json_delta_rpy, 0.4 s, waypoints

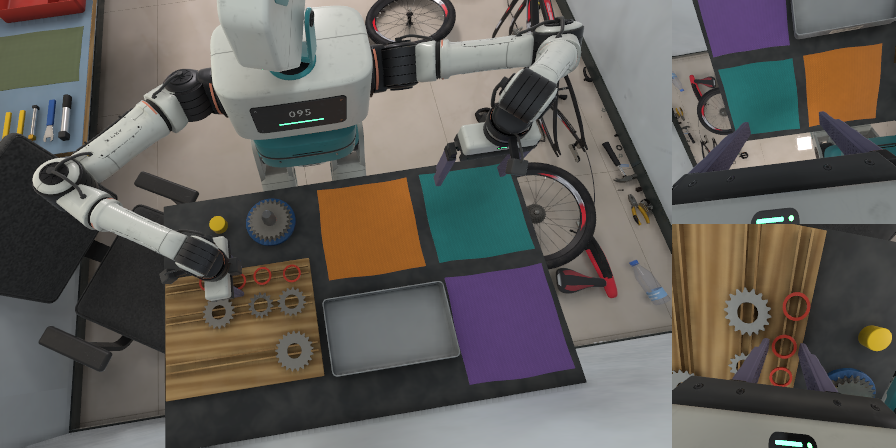R 439 -220 25, 0 0 -100, -100 -1 0, 55. L 329 339 218, 0 0 -100, 0 -100 0, 128. Base. Camera 635 23 939, -32 2 -95, 15 99 -3

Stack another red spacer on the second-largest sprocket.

{"right": {"position": {"x": 0.0, "y": 0.0, "z": 0.1}, "grip": 0.26}}
